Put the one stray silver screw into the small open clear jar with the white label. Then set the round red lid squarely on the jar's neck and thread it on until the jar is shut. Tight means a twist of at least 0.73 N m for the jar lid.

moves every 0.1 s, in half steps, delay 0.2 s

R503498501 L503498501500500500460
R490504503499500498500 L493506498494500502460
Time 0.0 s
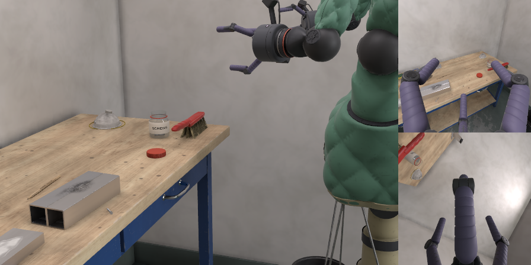C516 R565550716402508482514467407102e667477692 L519544589428507569562463569102e604468575

R473514509496498495500 L478520497482502504460
R450526514493498492500 L458538493468504504500
R427538522489498487500 L438554491456506506500
R407548526488496483500 L422568486444508508460
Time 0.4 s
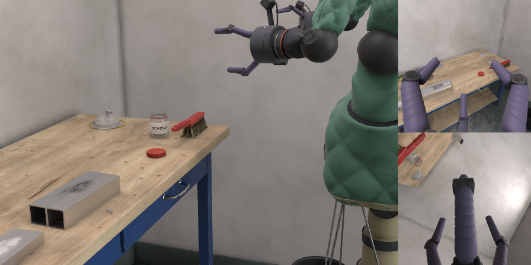C516 R561552717402510481514465407102e665478697 L516547588428511569563469571090e602469573

R394556528487496479500 L410580483436512510460
R386560531484496478500 L403588481432516510462
R382564530484496478500 L401592480429520508500
R380564533484498478500 L401592480429524508500
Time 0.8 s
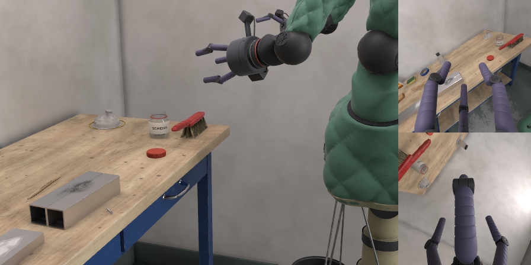C516 R544561722404519477513457411102e653482713 L502560586432531566569498572058e593473567

R380564533484498478500 L401592480429526508500
R380562533486498477500 L401592480429530508500
R380564533488498477500 L400592478430534506500
R381564535496498474500 L400592478432536505500
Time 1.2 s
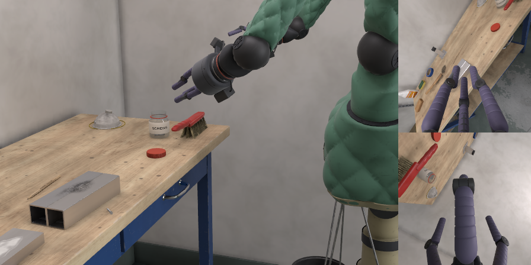C516 R524572727408529473508447415102e634488726 L485576583439553559579528555024e579480563

R382568532505498471500 L402592477435540502500
R382570532513498468500 L405596478437542501500
R383572530517498469500 L405596478439544499500
R387576528517498469500 L409598479442546498500
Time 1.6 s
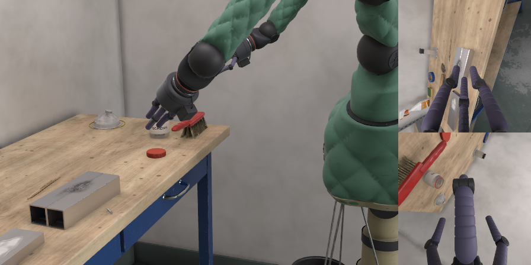C516 R504584733415544471502447415102e615495734 L468593580451572549587544522024e562490561

R392578525517500469500 L413598480446548495500
R399580520518500471500 L422600481449550493500
R408580515519500473500 L431598482453548492500
R421578509517500475500 L444592484457544491500
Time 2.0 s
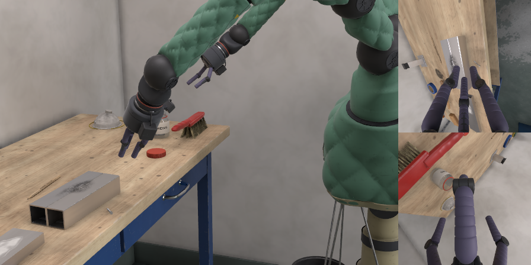C516 R485598736425561474494455411102e596503737 L453610576465587535589543483024e545504564

R435576502516500478500 L456584489463540491500
R449566498513500481500 L468572492470534491500
R463556497510500484500 L477560493477530493500
R478540497507500489500 L486542496484522495500
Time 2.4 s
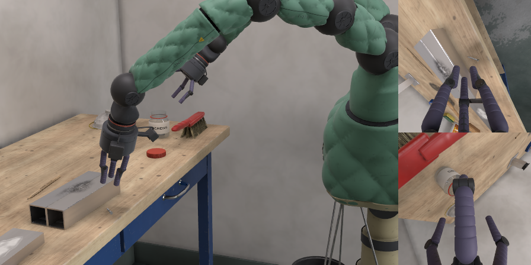C516 R473611737435573479490464407102e581512736 L444625574477595523583531454024e533521568

R489522499 L495522497
hold
hold
hold
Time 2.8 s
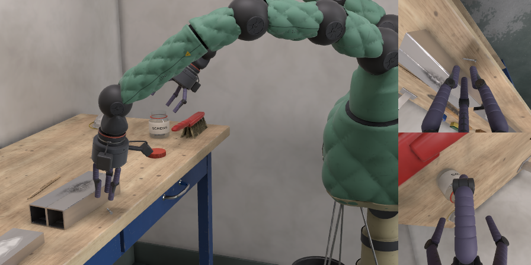C516 R469617736438576481488468406102e576517735 L441631574481597518579526444024e529528570

hold
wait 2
R504494501 L504494501
R507492502 L505492503
L505492503
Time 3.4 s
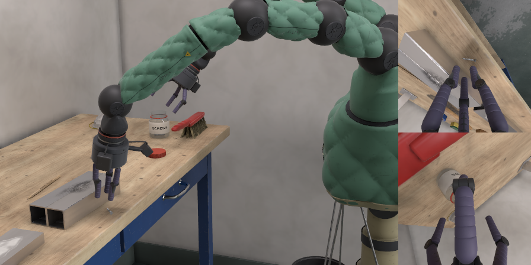C516 R469617737438576482488468406102e576517735 L441631574481597518579526444024e529528570

hold
R504498501
hold
hold
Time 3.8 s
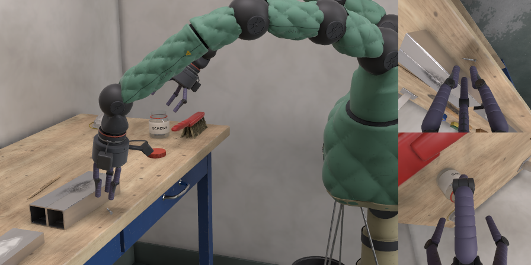C516 R470616737438576482488468406102e577516735 L442630574481597518579526444024e529527570

R494512496 L506514506490500489500
R485526492 L509534510481502479500
R474542490 L510550511472502471500
R465550490 L507554508470502472500
R465548488 L508544504478500478500
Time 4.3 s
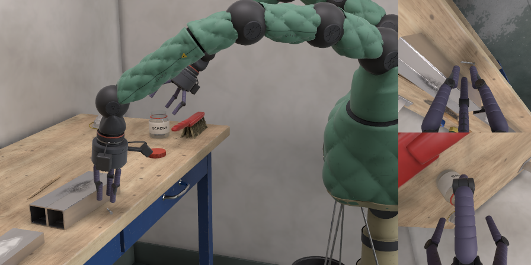C516 R467620736438577481488468406102e574520734 L443635575491599510580513441024e526533575

R469542489 L507534502
R476532491 L506518500
R480524492
R488514495 L504506501
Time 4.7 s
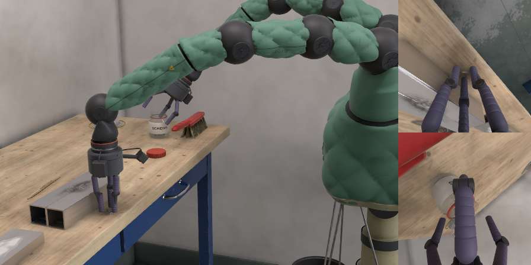C516 R461628734438577481488468406102e569529732 L443641575500600500581500441024e523543580

hold
L504506501500500500500
hold
hold
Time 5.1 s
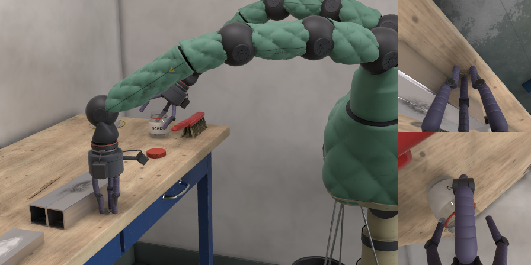C516 R459630733438576481488468406102e568532731 L443641575500600500581500441024e523543580

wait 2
R503496501500500500460 L504506501500500500490
R503496501500500500460 L504506501500500500490
R502496499500500500460 L504506501500500500490
hold
R502498499500500500460 L504506501500500500480
R504498501500500500490
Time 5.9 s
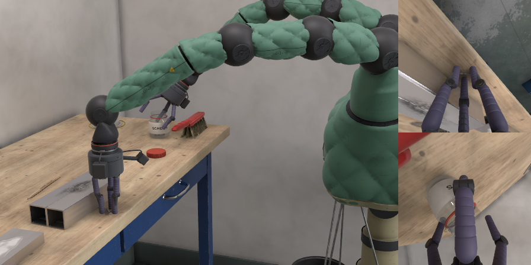C516 R459630733438576481488468406087e568532731 L443642575500600500581500441016e522543580

R504498501500500500490
R504498501500500500490
hold
R502498499
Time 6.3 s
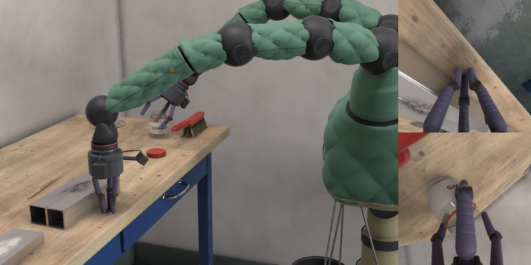C516 R459630733438576481488468406082e568532731 L443642575500600500581500441014e522543580

hold
hold
R502488499 L507494502
R502472499 L507478502
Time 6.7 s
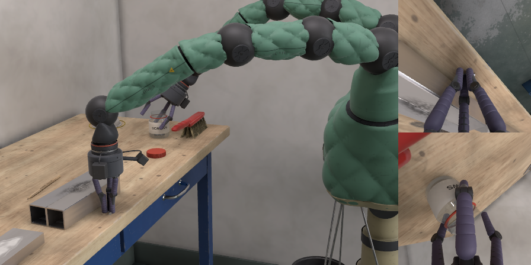C516 R459630733438577482488468406082e568532731 L443642575500600500581500441008e522543580

R502454487500498500500 L506454506
R503442465500494500500 L504424507
R504446436500488500500 L507402515
R503456405500484500500 L507388523
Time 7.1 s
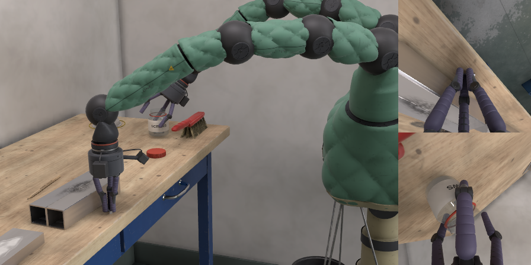C516 R459626732439577481489468406082e568528731 L443638575500600500581500441008e523538579

R501472380500480500500 L507388535
R499484368500480500500 L508398550
R500492363500478500500 L512420561
R499494361498478501500 L512446570
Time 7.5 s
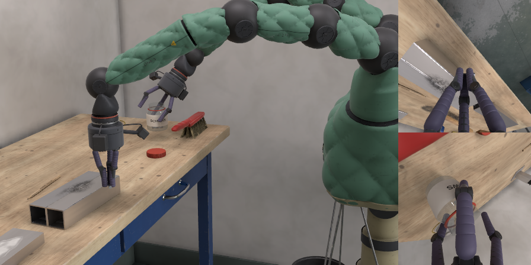C516 R459620716441577476497468405082e567522724 L444621580500600500581500441008e526525581

R500496359498478501500 L513468567
R500496359498478501500 L511484560
R500496359500478500500 L510492543
R500496359500478500500 L507494527
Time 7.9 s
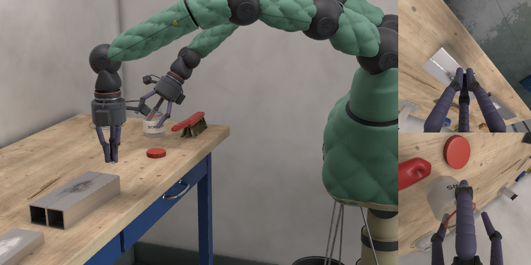C516 R458619693444577469509468406082e563521714 L445613590500600500581500441008e527519586

R500498363501480502500
R500502370499480503500
R501512382498482501500
R502520396498484501500
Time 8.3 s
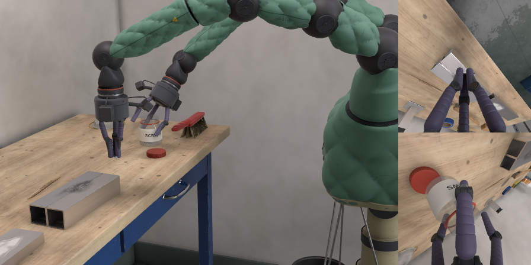C516 R457620669448577462520468407082e560523702 L446612595500600500581500441008e528519587

R502530422
R502540447500494500500
R503540470
R502536487
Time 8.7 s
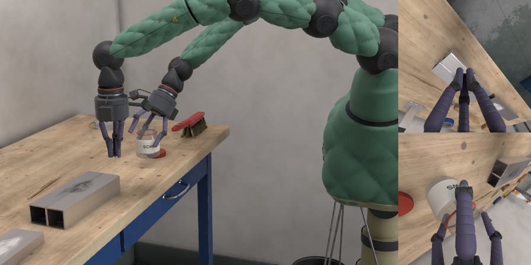C516 R457624653452577458528468410082e557528694 L446612595500600500581500441008e528519587

R503524497
hold
hold
R505498503
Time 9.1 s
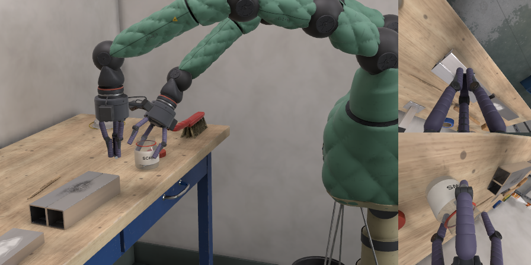C516 R456630650452577457529468410082e556532692 L446612595500600500581500441008e528519587

hold
hold
R504498501500500500520
hold
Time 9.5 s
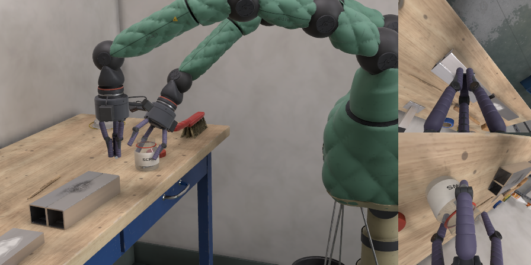C516 R456630650452577457529468410082e556533693 L446612595500600500581500441008e528519587

hold
hold
hold
hold
R505492503
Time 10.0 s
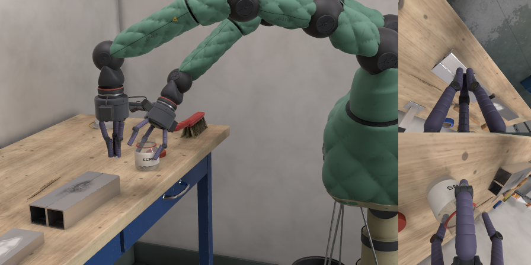C516 R457631650452577457529468410097e556533692 L446612595500600500581500441008e527519587

R514480510
R525466519
R543448528 L504496501
R555438533501498502500
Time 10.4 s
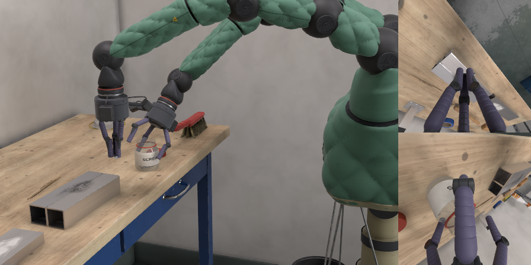C516 R457629650452577457529468410102e557530694 L445612595500600500581500441008e528519587

R557446526506492506500
R550460517515484514500 L505496503
R545474510529470524500 L507498516
R542478507540458533500 L511498532
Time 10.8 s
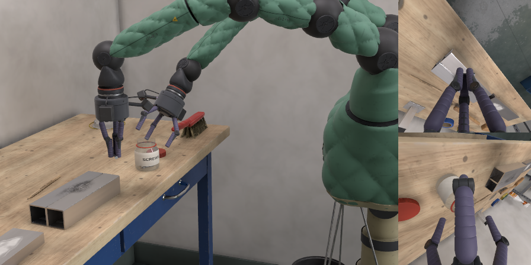C516 R465621655451576458531470410102e562518698 L446612595500600500581500441008e528519587

R549480507553448540500 L516498556
R553480508561440545500 L522500573
R559482506570434547500 L528502592
R560486504574432545500 L531502608
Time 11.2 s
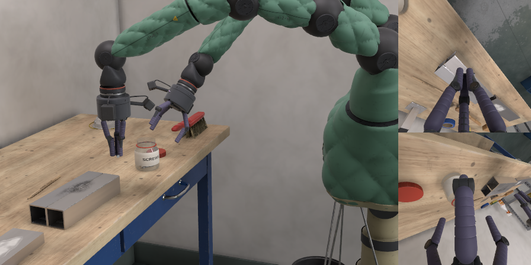C516 R472617656446576464555500417102e570512698 L447613600500600500581500441008e528517590

R563492499577432542500 L532502618
R563494499576434540500 L534504624
R562494497579434537500 L534504624
R562494497581436535500 L533504622
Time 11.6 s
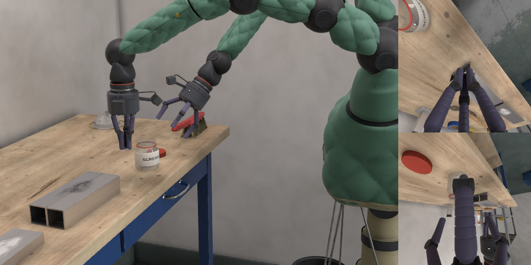C516 R481615656439574474576546454102e580509695 L452614618500600500581500441008e529515598

R559494495583436534500 L530504612
R559496495586436531500 L529502602
R559498495586438527500 L525500589
R559496495588440524500 L523500579
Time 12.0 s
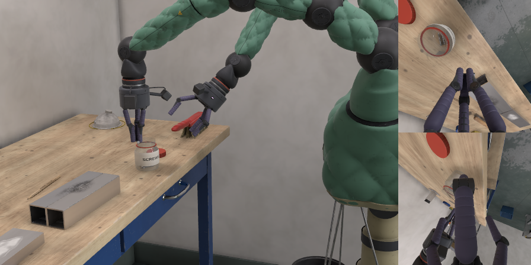C516 R491615655432571483570570511102e581503693 L457615638500600500581500441008e529515608

R557498494585444521500 L519500563
R551498494577450517500 L516500549
R543498497565460512500 L511498532
R535498497551470509500
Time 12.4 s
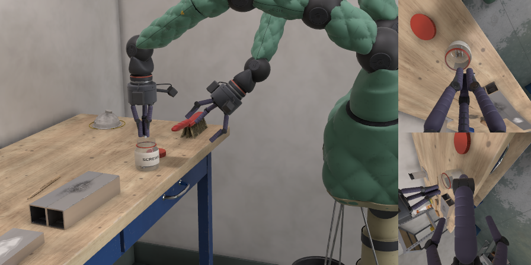C516 R500615654426567493548559565102e583500688 L460616650500600500581500441008e530515614

R523498499533480506500
hold
hold
hold
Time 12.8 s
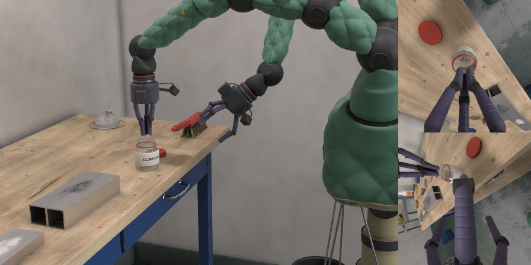C516 R505615654424564499532539586102e583499685 L461616653500600500581500441008e530516615

R503496501
hold
L500504500
L498518501
L496532499
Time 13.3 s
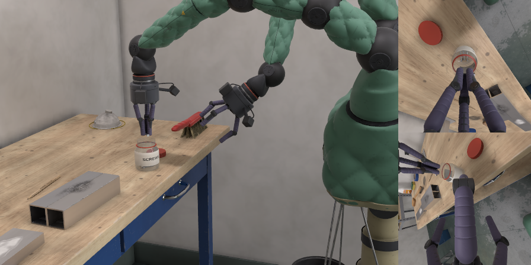C516 R505615654423564499531538587102e583499685 L461616653500600500581500441008e530516615

L498542501
L498540501
L500536500
L503526501
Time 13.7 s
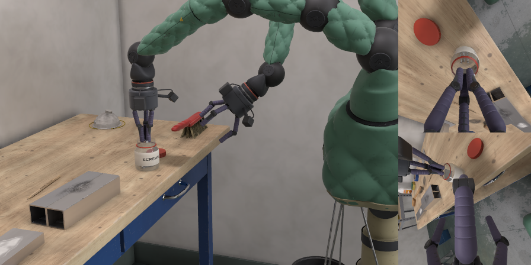C516 R505615654423564499531538587102e583499685 L460623653500600500581500441008e528520616

hold
hold
hold
hold
